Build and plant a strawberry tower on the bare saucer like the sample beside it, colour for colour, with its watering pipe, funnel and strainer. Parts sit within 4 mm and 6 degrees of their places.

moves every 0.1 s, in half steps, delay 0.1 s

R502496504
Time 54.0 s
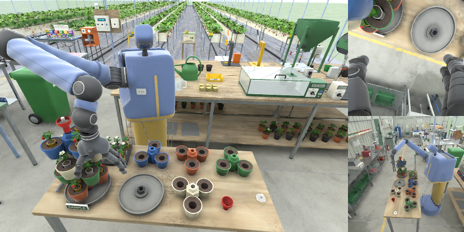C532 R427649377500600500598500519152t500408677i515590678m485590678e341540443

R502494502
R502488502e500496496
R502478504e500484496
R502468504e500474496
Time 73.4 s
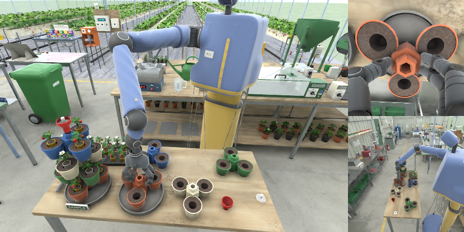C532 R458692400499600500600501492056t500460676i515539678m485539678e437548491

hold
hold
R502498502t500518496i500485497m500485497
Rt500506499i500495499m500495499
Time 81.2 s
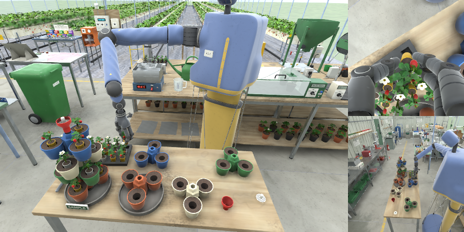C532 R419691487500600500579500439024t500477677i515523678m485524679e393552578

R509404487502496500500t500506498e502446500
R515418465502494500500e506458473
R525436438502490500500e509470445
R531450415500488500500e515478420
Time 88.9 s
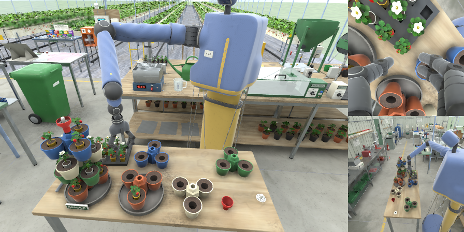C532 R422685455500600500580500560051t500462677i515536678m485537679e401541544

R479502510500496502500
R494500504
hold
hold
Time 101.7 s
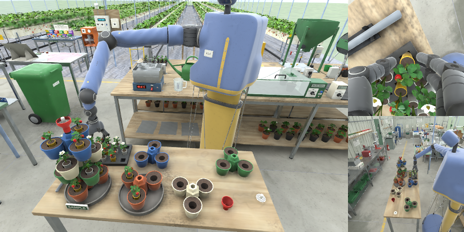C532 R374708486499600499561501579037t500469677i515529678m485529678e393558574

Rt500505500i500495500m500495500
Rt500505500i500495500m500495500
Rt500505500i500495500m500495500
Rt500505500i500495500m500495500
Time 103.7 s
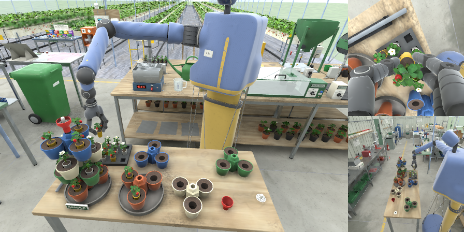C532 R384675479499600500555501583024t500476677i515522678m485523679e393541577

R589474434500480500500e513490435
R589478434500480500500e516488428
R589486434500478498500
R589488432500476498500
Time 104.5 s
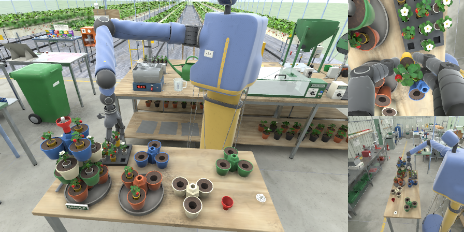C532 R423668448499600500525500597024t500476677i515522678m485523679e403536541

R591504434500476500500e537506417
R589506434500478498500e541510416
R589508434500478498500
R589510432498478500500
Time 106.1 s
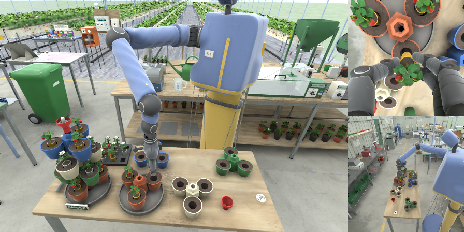C532 R475679408499600499483500599024t500476677i515522678m485522679e432543495

R508546497500502500500
R506552499
R502542500
R502532502
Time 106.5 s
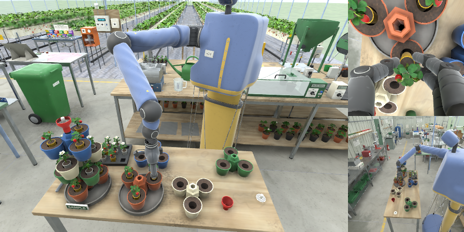C532 R475688407499600500484500599024t500476677i515522678m485522679e434550493

R502526504
R502512502
Rt500505498m500494498
hold
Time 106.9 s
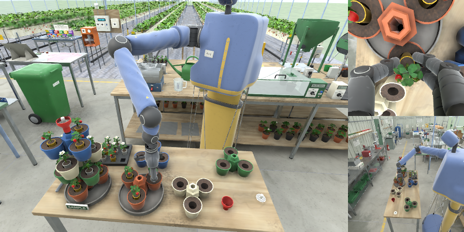C532 R475693407499600500484500599024t500476677i515522678m485522679e434553493

hold
Rt500503499i500497499m500497499
R502494500t500501500i500501500m500501500
Rt500499500i500502500m500502500
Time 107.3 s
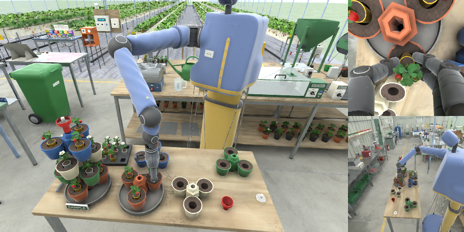C532 R475692407499600500484500599025t500475677i515523678m485523678e434553493

R504492502t500498500i500503500m500503500
R504492502t500496500i500504500m500504500
R504492500t500492500i500508500m500508500
R502490502t500485500i500515500m500515500
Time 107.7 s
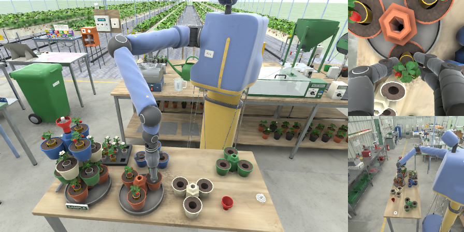C532 R475691407499600499484500599034t500471677i515527678m485527678e434552493

R502484502t500479500i500521500m500521500
R502472500e504482498
R504460500
R504446502
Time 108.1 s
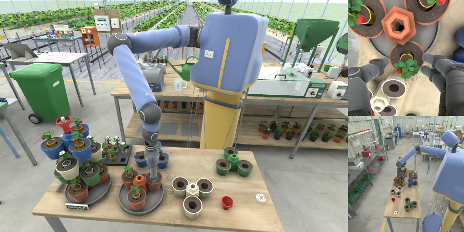C532 R475686407499600499484500599073t500451677i515547679m485547679e434548494

R502434500
R504428502
R508430501
R525446508502502500500
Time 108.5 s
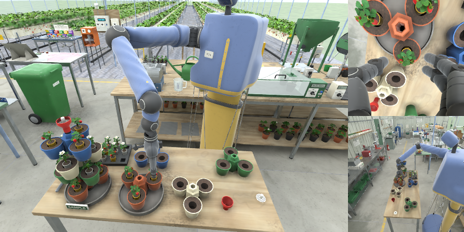C532 R476672407499600499484501599075t500450677i515548678m485548678e432539496

R550468516502506500500
R574486524502510500500
R593494530500514502500e522506476
R603500533500516502500e524510474
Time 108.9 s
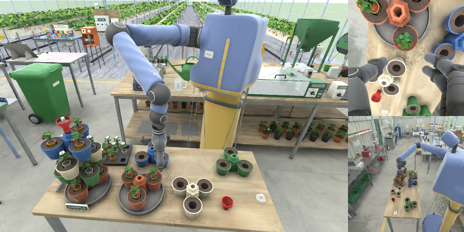C532 R489668412499600500491500600075t500450677i515548678m485548678e435538494

R607504535500518500500e524518474
R606508537502518498500e528524472
R603508535502520500500
R603510535500520500500
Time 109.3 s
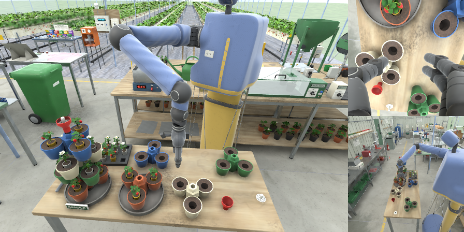C532 R509669418499600500503500600075t500450677i515548678m485548678e439540489

R607512535500522500500
R605512535500522500500
R605512535500522500500
R605512535500522498500e549526464
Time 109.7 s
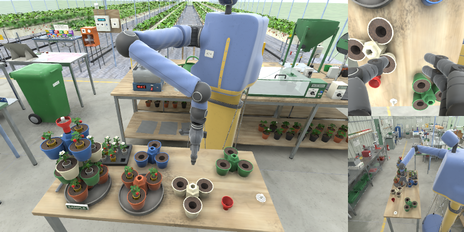C532 R531672426499600499519501598075t500450677i515548678m485548678e448546482

R603514535502522500500
R603516535502522500500e565510458
R603516535500520500500e575492456
R603516535500520500500e571502460
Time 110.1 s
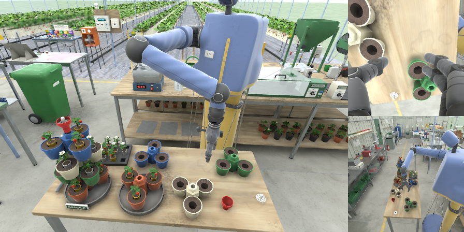C532 R556677434499600500537501593075t500450677i515548678m485548678e465549470

R605518535500520500500e567526462
R603524535500518500500e571542466
R599518532500516500500e574536468
R595526534500516498500e568542474
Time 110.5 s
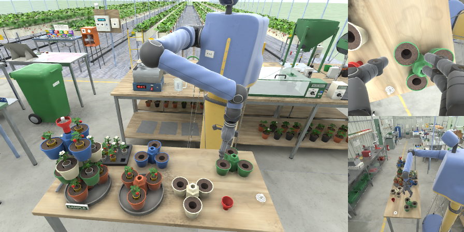C532 R577681441499600500549501587075t500450677i515548678m485548678e482555462

R587526531500514498500
R566526523500510500500
R544528516500506500500
R519514508
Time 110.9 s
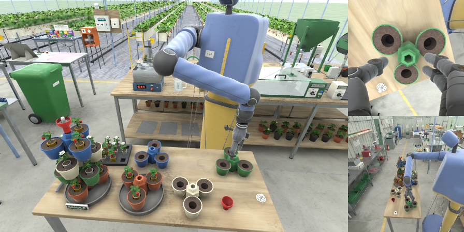C532 R591687446499600500556500583075t500450677i515548678m485548678e492561459

R506504503
hold
hold
hold
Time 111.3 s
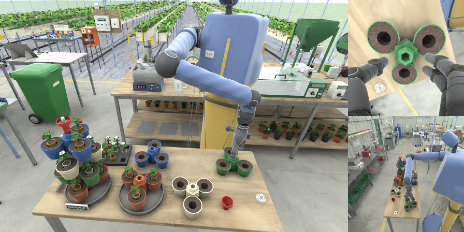C532 R593688446499600500557500582075t500450677i515548678m485548678e495563458

hold
R500498502
hold
hold
R500498502
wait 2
R498518504
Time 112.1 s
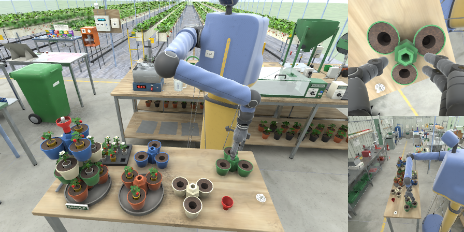C532 R592688446499600500556500583075t500450677i515548678m485548678e494563458

R494538504
R496544502
R500540502
R502532502
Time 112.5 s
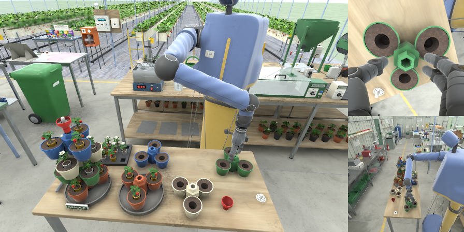C532 R591695447499600500556500583075t500450677i515548678m485548678e494568459

R500524502
hold
R502502502
hold
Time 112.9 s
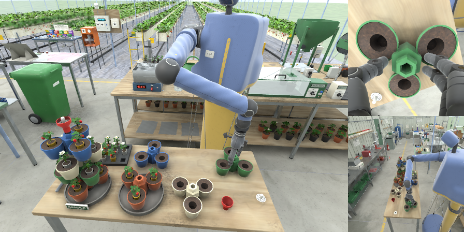C532 R591700447499600500556501583075t500450677i515548678m485548678e495571459

hold
Rt500505500i500495500m500495500
R502498502
Rt500505500i500495500m500495500
Rt500505500i500495500m500495500
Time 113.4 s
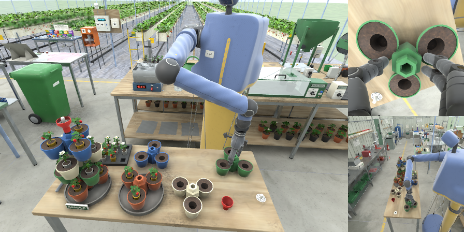C532 R591700447499600500557501582068t500453677i515544678m485544678e495571459

Rt500505500i500495500m500495500
Rt500505500i500494500m500494500
Rt500505500i500499500m500499500
Rt500505500
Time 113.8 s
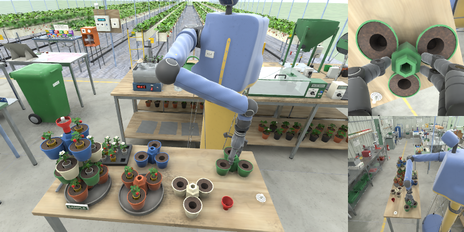C532 R592700447499600500556501583060t500458677i515540679m485540679e495571459

Rt500504499i500496499m500496499
Rt500512497i500488497m500488497
Rt500521495i500481496m500481496
Rt500523494i500479495m500479495
R500486502t500524494
R500462502
R498438500e490454499
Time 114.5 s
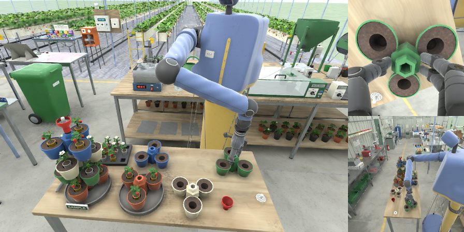C532 R591699447499600500556501583056t500460676i515538678m485538678e494569459

R492418499
R475412490
R446422480
R422432475
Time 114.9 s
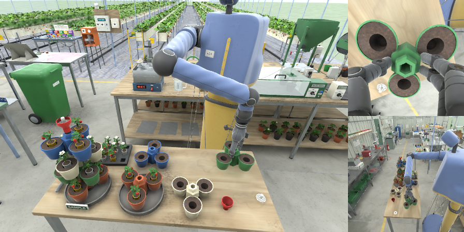C532 R589684446499600500556501583056t500460676i515538678m485538678e490560459

R409440470
R405448468e423446535
R405454468e433416536
R403454466e435416540
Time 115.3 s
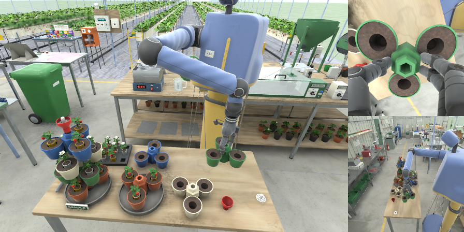C532 R568671438500600500556500583056t500460676i515538678m485538678e471543467

R403456464e435440542
R403462466
R401464464
R399466464
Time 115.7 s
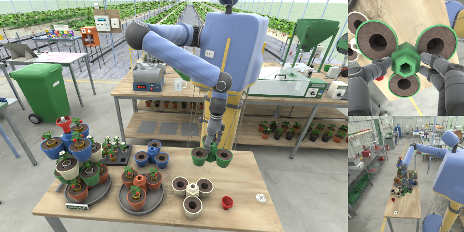C532 R546662431500600500556500583056t500460676i515538678m485538678e457533477

R401466464
R403468464e449474542
R403468464e457472540
R400468462
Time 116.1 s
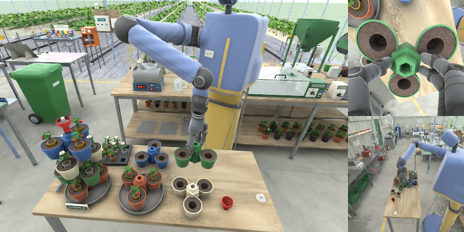C532 R524656423500600500556500583056t500460676i515538678m485538678e445527486

R401472464
R399474464
R398476462
R398476462e476488526
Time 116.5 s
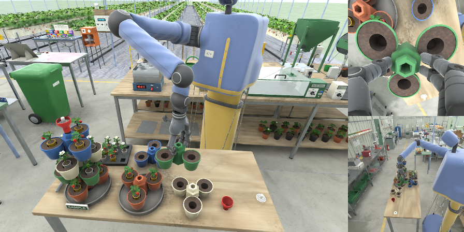C532 R501651415500600500556500583056t500460676i515538678m485538678e437524494

R401480464498500502500e482488522
R399482464e482496520
R399488464e487502513
R401496464e493504507
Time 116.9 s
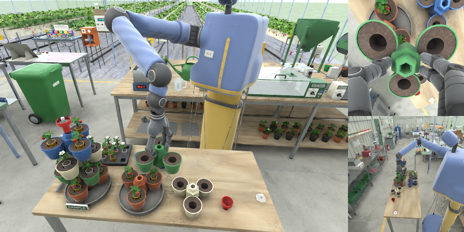C532 R481648408500600500556500583056t500460676i515538678m485538678e434522498

R405506466e494516501
R425518472e494530497
R454530484e495540492
R481526494e497536492
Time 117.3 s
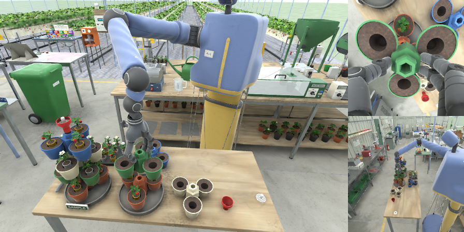C532 R459651401500600500556500583056t500460676i515538678m485538678e432527499

R498510498e499522494
Re502510496
hold
hold
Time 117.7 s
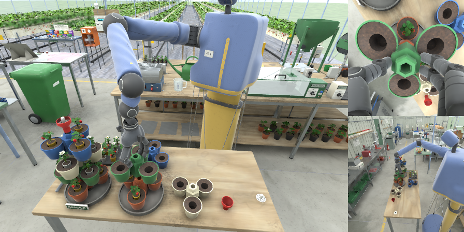C532 R458654400499600500556501583056t500460676i515538678m485538678e431529499

hold
hold
R504496500
R506496499
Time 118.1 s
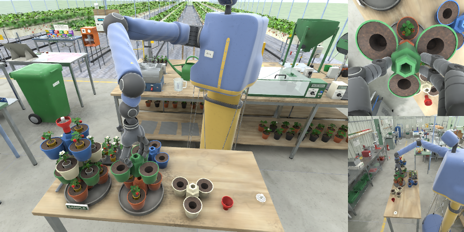C532 R458654400499600500556501583056t500460676i515538678m485538678e431529499

hold
hold
hold
R502522504
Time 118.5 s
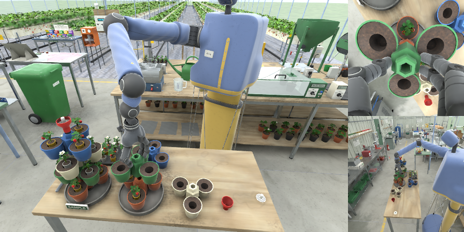C532 R458654400499600500556501583056t500460676i515538678m485538678e432529499

R504548504
R504556504
R504544500
R502532502
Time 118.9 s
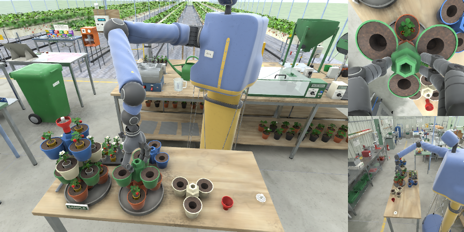C532 R458664400499600500556500583056t500460676i515538678m485538678e432534498

R504522502
R504518502e505516492
R502516502e505516492
R502508502e502514496
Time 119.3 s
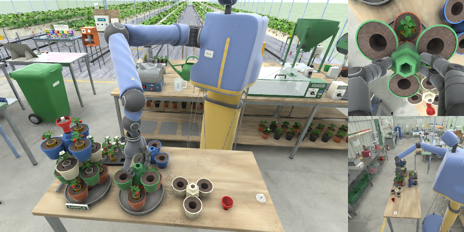C532 R458671400499600500556501583056t500460676i515538678m485538678e432539496

Re504506496
hold
hold
Rt500518496i500485497m500485497
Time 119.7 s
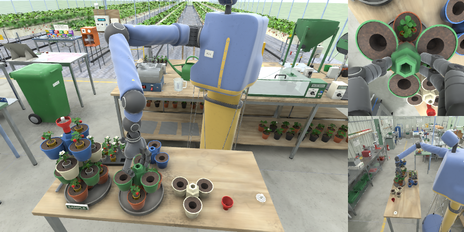C532 R458671400499600499556501583057t500459676i515539678m485539678e432539496

Rt500506499i500495499m500495499
R502496500t500499500i500501500m500501500
R502494500t500498500i500502500m500502500
R504492500t500497500i500503500m500503500
R504488502i500503500m500503500
R504480502t500498500
R504472502
